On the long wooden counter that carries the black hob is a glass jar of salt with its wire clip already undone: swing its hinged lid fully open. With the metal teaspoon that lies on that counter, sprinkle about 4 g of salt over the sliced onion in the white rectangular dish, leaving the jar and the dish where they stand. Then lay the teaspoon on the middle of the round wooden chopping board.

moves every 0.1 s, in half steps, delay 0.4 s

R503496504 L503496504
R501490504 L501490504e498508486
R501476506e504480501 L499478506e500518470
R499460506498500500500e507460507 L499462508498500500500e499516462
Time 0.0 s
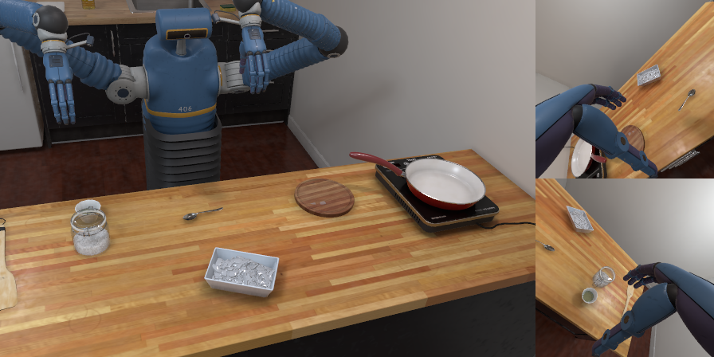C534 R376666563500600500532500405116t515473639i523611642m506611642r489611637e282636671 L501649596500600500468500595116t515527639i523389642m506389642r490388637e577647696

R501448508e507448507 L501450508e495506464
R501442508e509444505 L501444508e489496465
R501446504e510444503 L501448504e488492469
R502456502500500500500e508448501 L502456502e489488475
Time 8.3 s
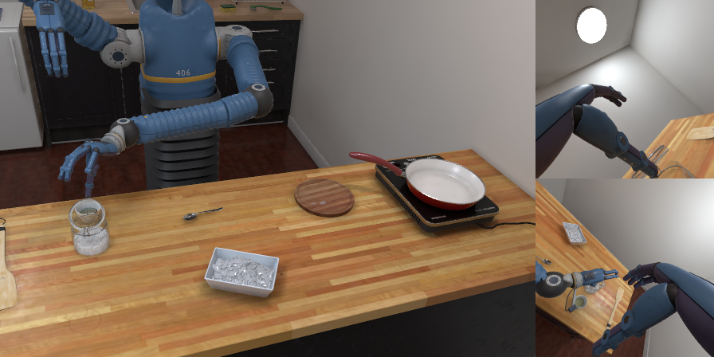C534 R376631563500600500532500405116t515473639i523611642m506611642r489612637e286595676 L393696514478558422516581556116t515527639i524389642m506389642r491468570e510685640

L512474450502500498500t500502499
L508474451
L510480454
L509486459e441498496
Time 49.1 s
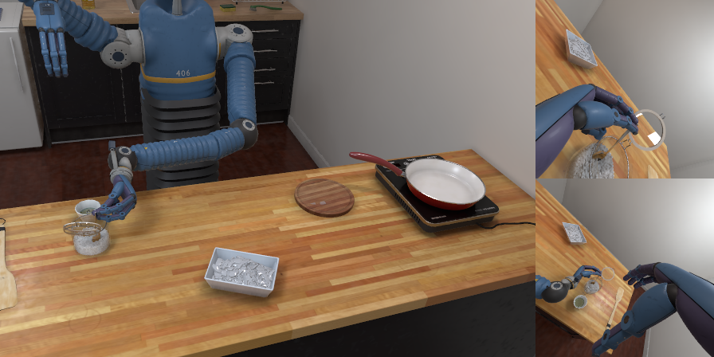C534 R376631563500600500532500405116t515473639i523611642m506611642r489612637e286595676 L408713506454506411413476544000t514465644i524454642m506452642r491464558e499723646

L508506497518500526500
L512502496518500526500e488500498
L513496494517500524500e493490495
L517492494517500524500e495486495
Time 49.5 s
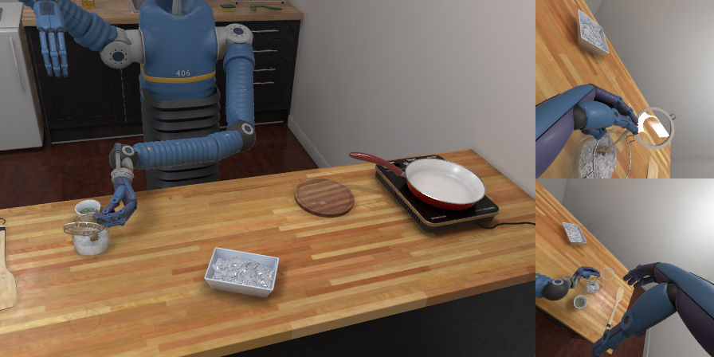C534 R376631563500600500532500405116t515473639i523611642m506611642r489612637e286595676 L408717506453509412419456539000t514465644i524454642m506452642r491464558e497727647

L517490492520500526500e493486495
L519488491520500528500t504487499i498506498e493482493
L519488491520500528500e493482493
L519488489520500528500e493482493
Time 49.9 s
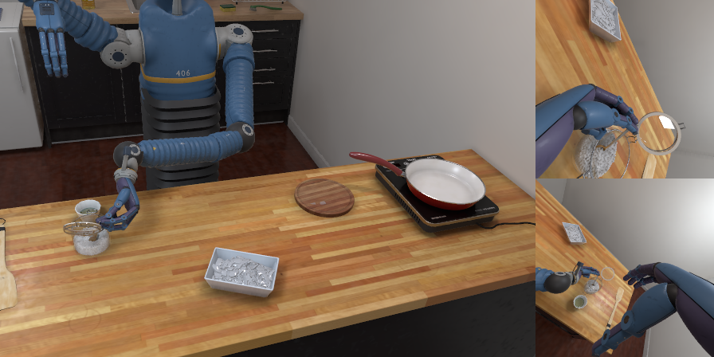C534 R376631563500600500532500405116t515473639i523611642m506611642r489612637e286595676 L410717504451511413429437532000t514465644i524455642m506451642r491464558e497726647

L517494492520500528500e493484493
L515498494522500529500e491486495
L513498494522500529500e490488497
L513504494520500530500e489490495
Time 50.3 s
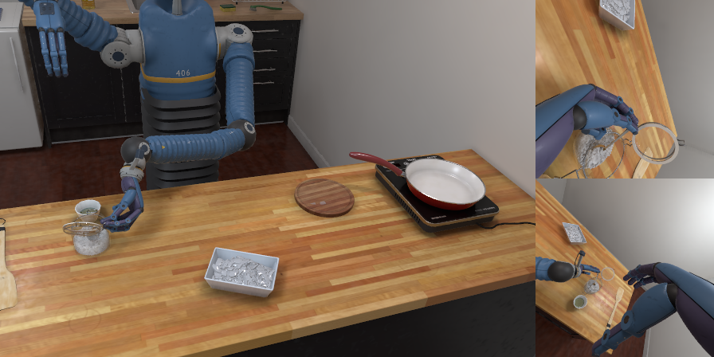C534 R376631563500600500532500405116t515473639i523611642m506611642r489612637e286594676 L414716502449513415444420521000t514465644i524455642m506451642r491464558e498723646

L512506496520500528500e489492495
L512504496520500528500e487490496
L508504499520500530500e485492496
L506500501520500528500e483492496
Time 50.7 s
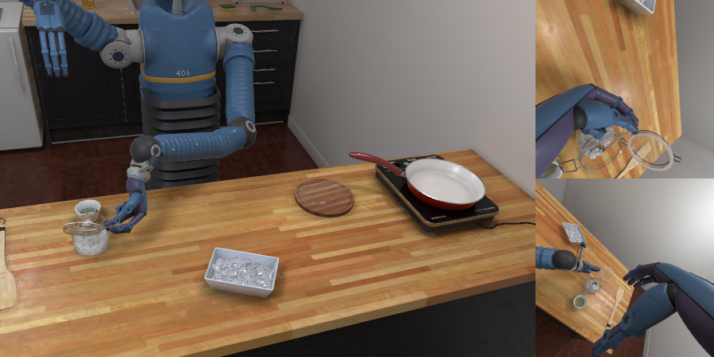C534 R376631563500600500532500405116t515473639i523611642m506611642r489612637e286595676 L417717500446515417463407507000t514465644i524455642m506451642r491464558e498721645

L503496504520502526500
L501494504515502518500
L501494504508500511500
L500494502503500506500
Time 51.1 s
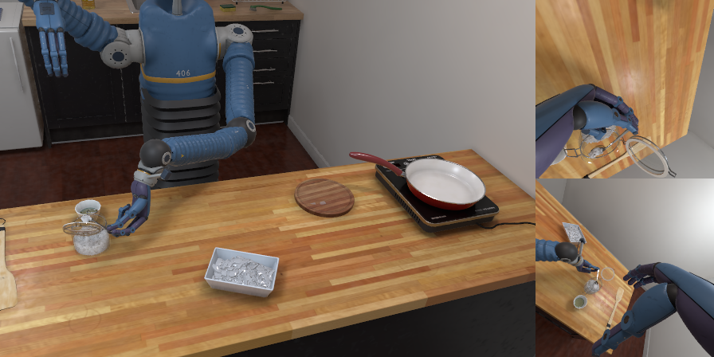C534 R376631563500600500532500405116t515473639i523611642m506611642r489612637e286595676 L418719499443515419483402493000t514465644i524455642m506451642r491464558e497720645

hold
hold
hold
hold
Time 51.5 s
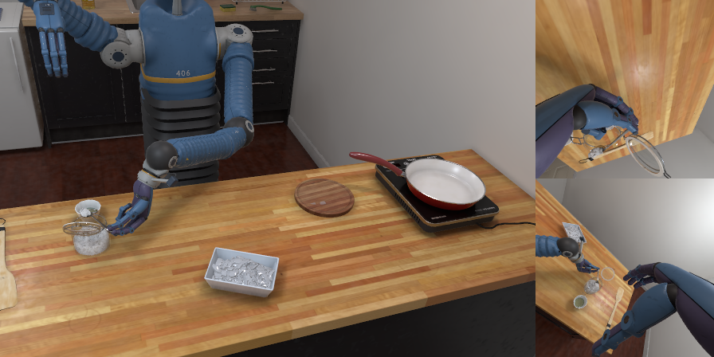C534 R376631563500600500532500405116t515473639i523611642m506611642r489612637e286595676 L418719499441516421493401486000t514465644i524455642m506451642r491464558e495720644

hold
L501494504
hold
hold
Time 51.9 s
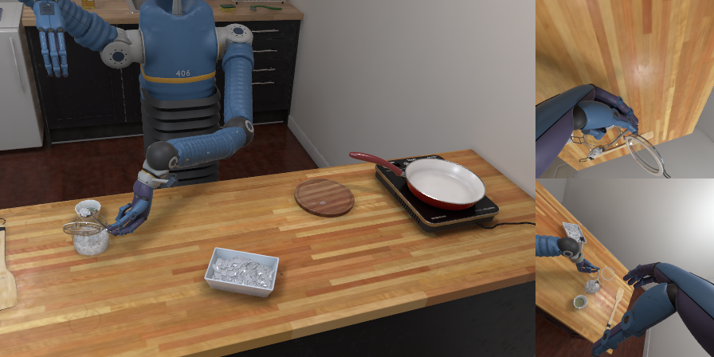C534 R376631563500600500532500405116t515473639i523611642m506611642r489612637e286595676 L418719499441516421493401486000t514465644i524455642m506451642r491464558e495720644

hold
L508494503
L518494502500498500500
L536492497500496500500
L550490495500494500500
L562490494500494500500
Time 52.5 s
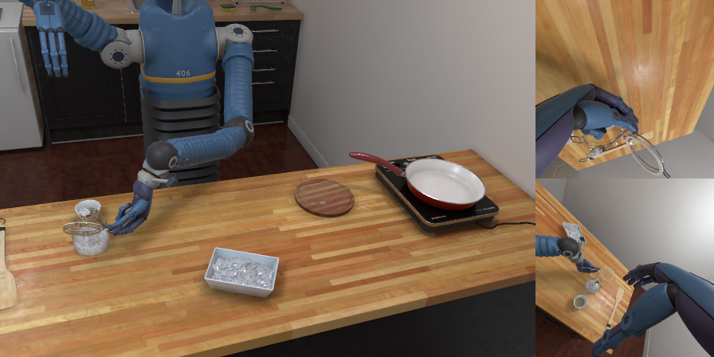C534 R376631563500600500532500405116t515473639i523611642m506611642r489612637e286595676 L418718499441516421493401486000t514465644i524455642m506451642r491464558e496720644

L566492493500494500500e526492501
L565494491498494500500e528490500
L565494491498494500500t505487499e526490501
L566494493500494500500e524490501
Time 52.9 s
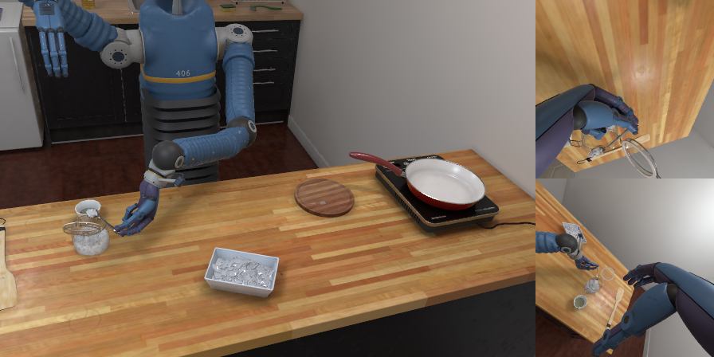C534 R376631563500600500532500405116t515473639i523611642m506611642r489612637e286595676 L426718498443516419493401485000t514465644i524455642m506451642r491464558e500720645

L568494493500494500500e524490501
L567494491500494500500e524486501
L565494491500494500500e524484501
L566494493500494500500e524484501
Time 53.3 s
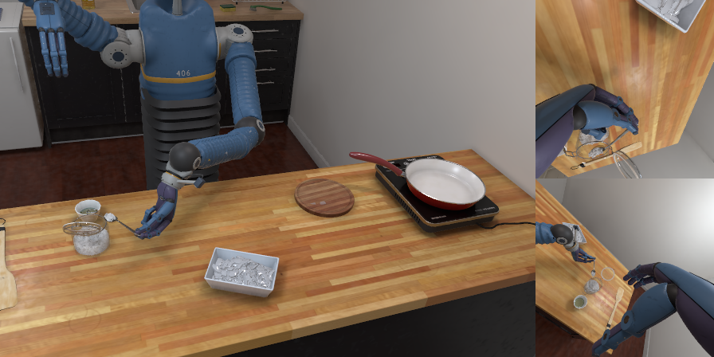C534 R376631563500600500532500405116t515473639i523611642m506611642r489612637e286595676 L440717495447515417494401486000t515465644i524455642m506451642r491464558e508719646

L566496493500494500500e522486501
L565494491498494498500e512494500
L563496492500494498500e502498502
L566498493500494500500
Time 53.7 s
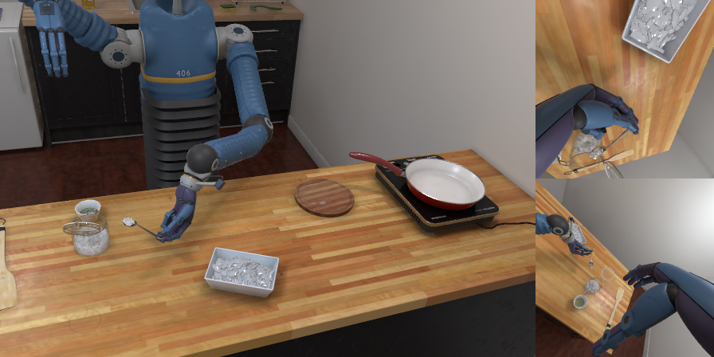C534 R376631563500600500532500405116t515473639i523611642m506611642r489612637e286595676 L454717493451516414494401485000t515465644i524455643m506451642r491464558e515717647

L568496493500494500500t502487499
L566498493500492500500
L565496491498492500500
L565498491498494500500
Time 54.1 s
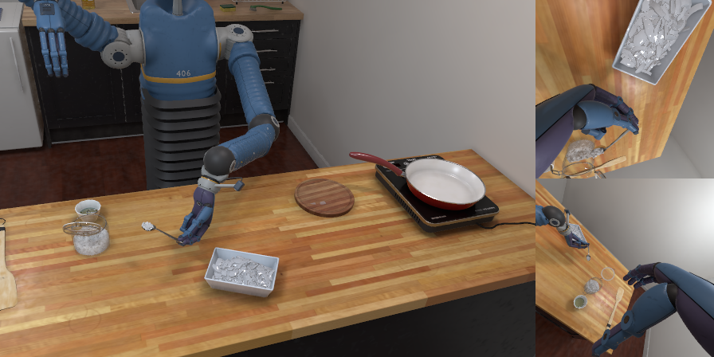C534 R376631563500600500532500405116t515473639i523611642m506611642r489612637e286595676 L469717490454516412494401485000t515465644i524455643m506451642r491464558e520717648

L566498493500494500500
L566498493500494500500
L565498491500492500500e510478497
L565498491500492498500
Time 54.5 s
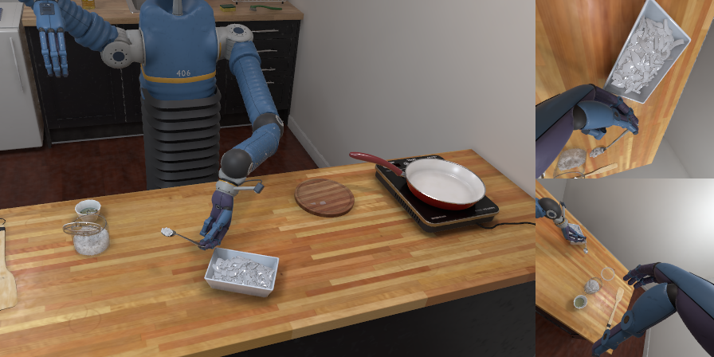C534 R376631563500600500532500405116t515473639i523611642m506611642r489612637e286595676 L483717488459515410495401486000t515465644i524455643m506451642r491464558e524716648

L566498493500494498500
L566500493500494500500
L566500493498494500500
L566500493498494500500
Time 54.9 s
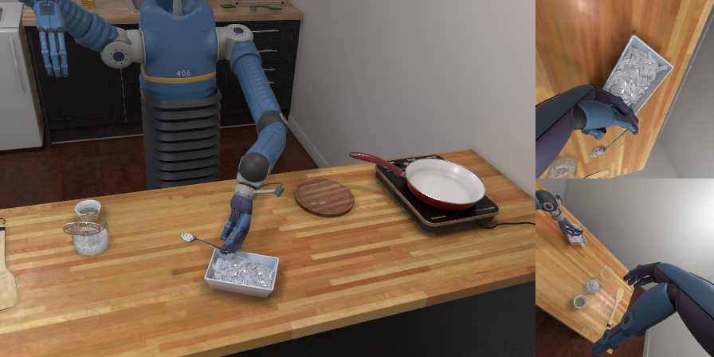C534 R376631563500600500532500405116t515473639i523611642m506611642r489612637e286595676 L495718486462516409495401485000t515465644i524455643m506451642r491464558e526714649

L564502494500494500500
L560502494500494500500
L554502495500494500500
L540500497500494498500
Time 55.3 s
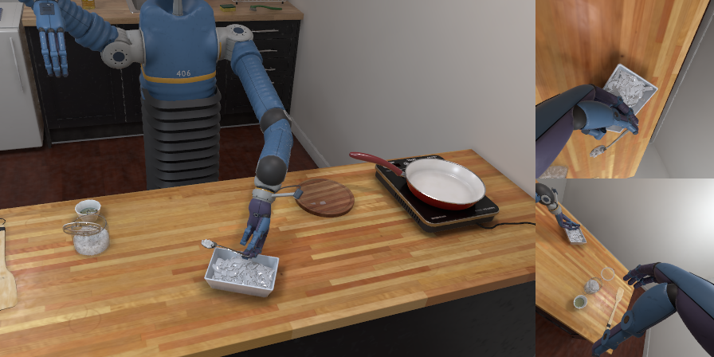C534 R376631563500600500532500405116t515473639i523611642m506611642r489612637e286595676 L509719483467515407495401485000t515465644i524455643m506451642r491464558e529711649

L524498499
L512498502
hold
hold
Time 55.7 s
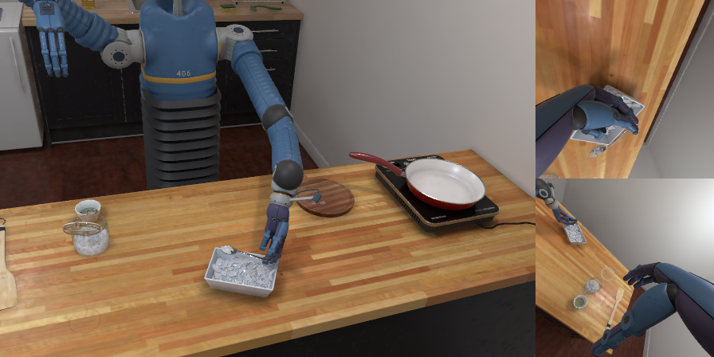C534 R376631563500600500532500405116t515473639i523611642m506611642r489612637e286595676 L524720481471515406495401485000t515465644i524455643m506451642r491464558e530706648

hold
L499494504497500496500
L499490504497500492500
L497484506496500482500
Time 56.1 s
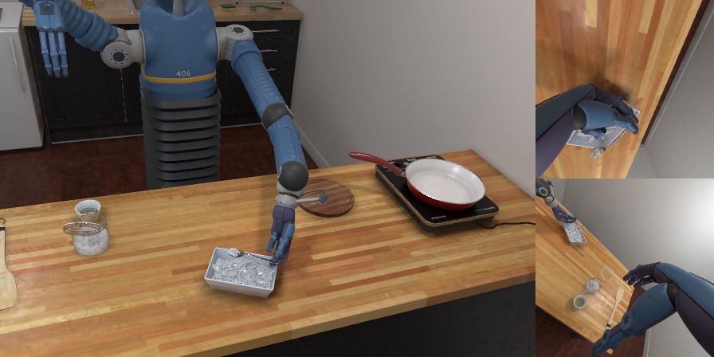C534 R376631563500600500532500405116t515473639i523611642m506611642r489612637e286595676 L526721480472516405495401485000t515465644i524455643m506451642r491464558e530705648

L497478506493500475500e506496501
L497476506490500469500
L497474506490500467500
L491474507489500465500
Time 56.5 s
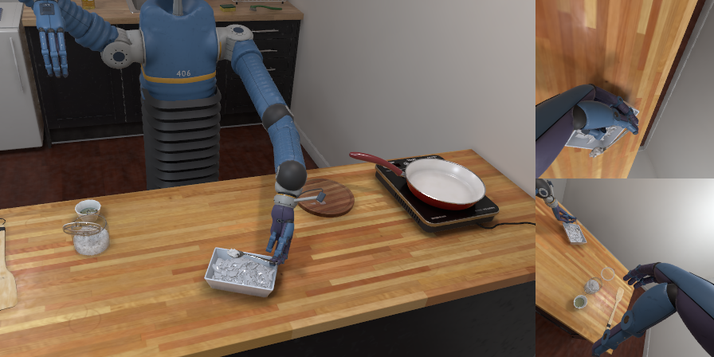C534 R376631563500600500532500405116t515473639i523611642m506611642r489612637e286595676 L525719480473516405488402487000t515465644i524455643m506451642r491464558e531706648

L489472506489500465500
L489472506489500465500
L487472508490500467500
L491474507492500473500
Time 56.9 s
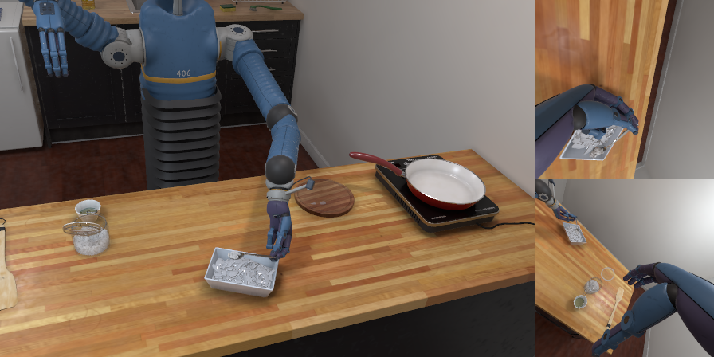C534 R376631563500600500532500405116t515473639i523611642m506611642r489612637e286595676 L524715481477515404464407494000t515465644i524455643m506451642r491464558e535707650

L493478507493500475500
L495480507493500477500e500490498
L497482506493500479500
L501478504493500479500
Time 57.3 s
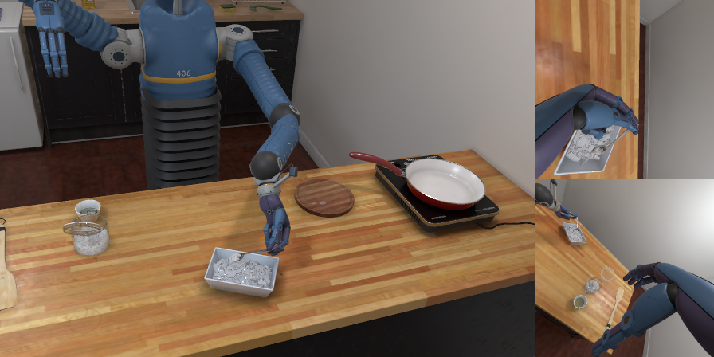C534 R376631563500600500532500405116t515473639i523611642m506611642r489612637e286595676 L522710482480514403443418500000t515465644i524455643m506451642r491464558e537707651

L503482504493500479500
L505482505493500479500
L507482505493500479500
L507482505493500479500
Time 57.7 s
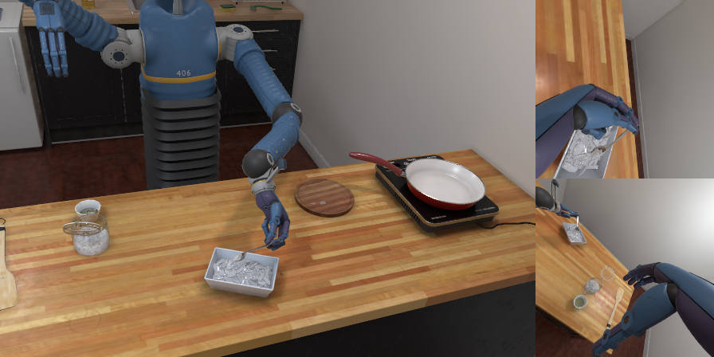C534 R376631563500600500532500405116t515473639i523611642m506611642r489612637e286595676 L521707482482512402431428503000t515465644i524454643m506451642r491464558e539706652

L507484505493500479500
L507484505493500479500e488514498
L507484505493500479500e485518496
L503486506493500479500
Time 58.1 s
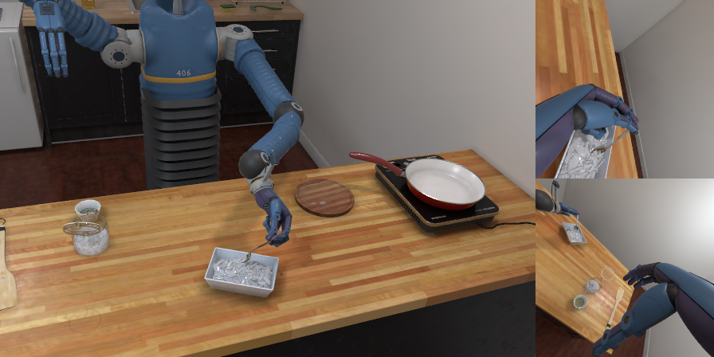C534 R376631563500600500532500405116t515473639i523611642m506611642r489612637e286595676 L522703482484510402419442507000t515465644i524454643m506451642r491464558e540706652

L503486506493500479500e492510497
L501486506493498479500e483518496
L499486506493498479500e483516496
L493486507493500477500
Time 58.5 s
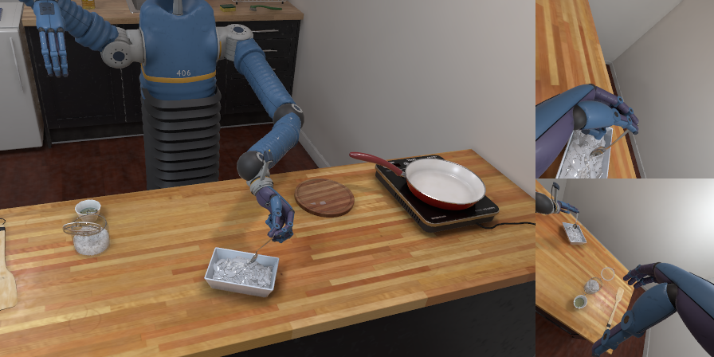C534 R376631563500600500532500405116t515473639i523611642m506611642r489612637e286595676 L523701483485509401411456509000t515465644i524454643m506451642r491464558e541708653

L489486508492500473500e488514500
L481490511490500471500e482526498
L473492512490500469500t503487498i498506497m500505498e482524498
L471490512490500467500e488512498
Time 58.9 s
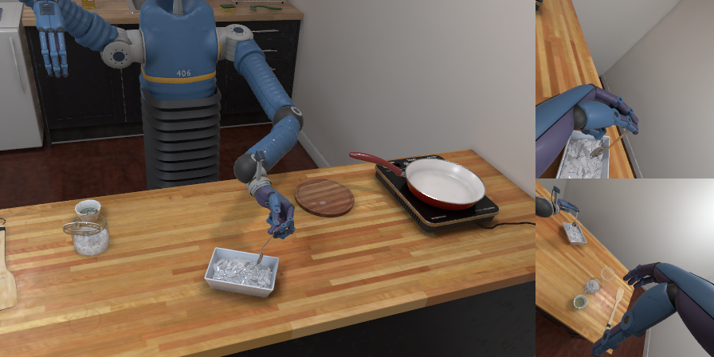C534 R376631563500600500532500405116t515473639i523611642m506611642r489612637e286595676 L522698483487506401405472511000t515465644i524454643m506451642r491464558e540710654

L471490512490500471500e492504497
L479492511493500479500
L489492508494500487500
L497494504
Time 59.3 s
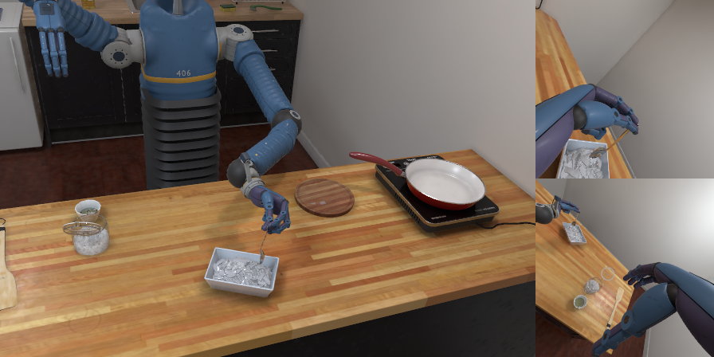C534 R376631563500600500532500405116t515473639i523611642m506611642r489612637e286595676 L517697485488503401401496512000t515465644i524454643m506451642r491464558e539715654

hold
L503496504500500500500
L503496504
L503494506502502500500
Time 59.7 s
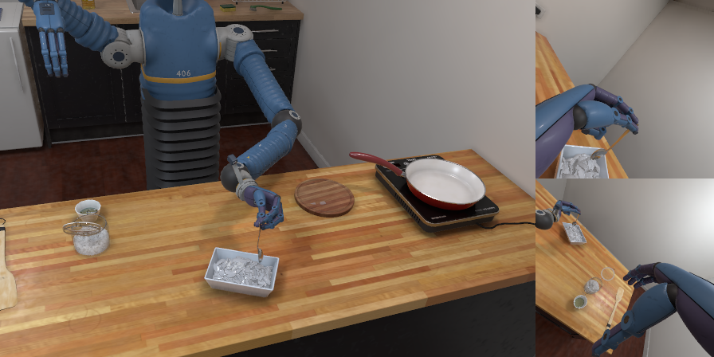C534 R376631563500600500532500405116t515473639i523611642m506611642r489612637e286595676 L514696486488500401401507512000t515465643i524454643m506451642r491464558e539715654

L508490515506506497500
L520484530514512496500
L538484556527522492500e578506544
L551484580537532489500
L559490593545538486500
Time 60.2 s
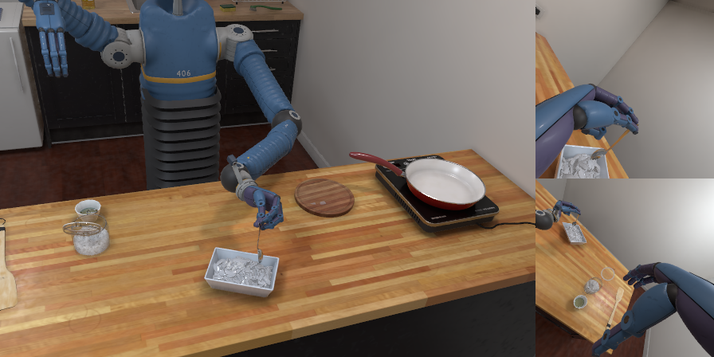C534 R376631563500600500532500405116t515473639i523611642m506611642r489612637e286595676 L514696486487502401401508513000t515465643i524454643m506451642r491464558e542715655

L559494599548544484500e628424580
L557502599550546483500e615406580
L559508599552544483500e592410571
L557516597552544483500e571422561
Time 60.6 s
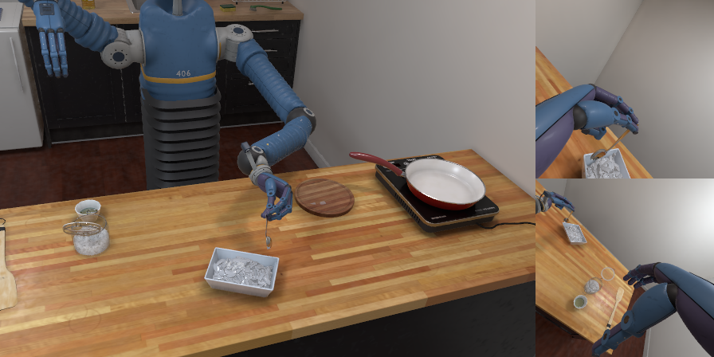C534 R376631563500600500532500405116t515473639i523611642m506611642r489612637e286595676 L522695499472524407405509531000t515465643i524454643m506451642r491464558e564712668

L559518595552546485500
L559522595552546485500
R501496504 L557528593552546483500
R501496504 L555534594552544483500
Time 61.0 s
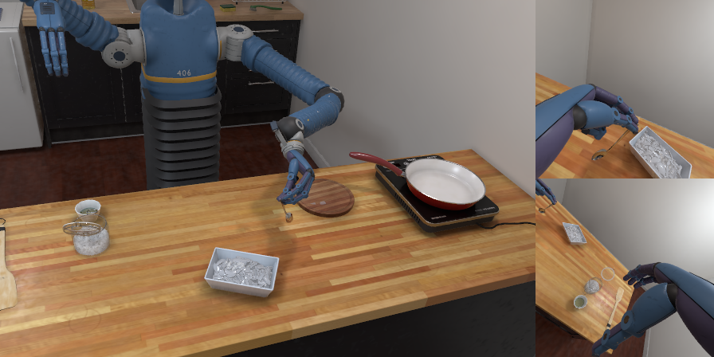C534 R376631563500600500532500405116t515473639i523611642m506611642r489612637e285595676 L532699521452558434421503561000t515465643i524454643m506451642r491464558e585694685

L553538594552544485500
L552546592554544485500
L550552590552544483500
L546556587548542484500e490490485
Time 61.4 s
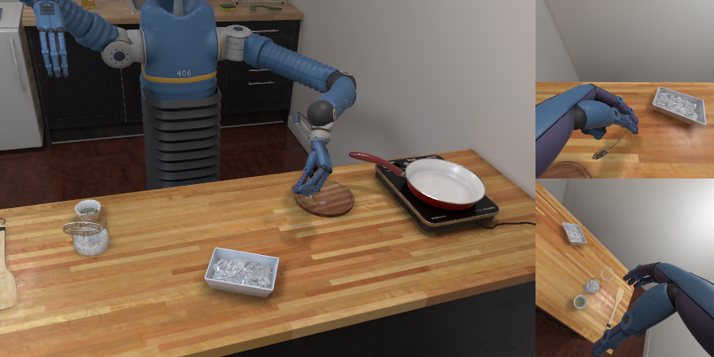C534 R376631563500600500532500405116t515473639i523611642m506611642r489612637e286595676 L543705540445579471440487579000t515465643i524454643m506451642r491464558e591687691

L540556577543536486500t500487499i498506497m500508497
L528544557533526490500t500489499
L517532534521516493500
L506514517510508497500t501488498m499506497
